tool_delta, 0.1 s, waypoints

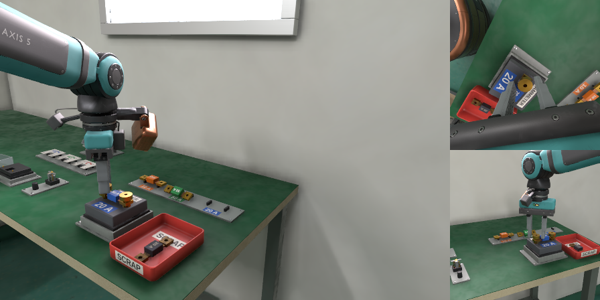R -244 273 586, 0 100 -1, -28 1 96, 34. Camera 359, 1 31 95, 100 -4 0

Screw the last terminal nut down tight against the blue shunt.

R499500500500499386500
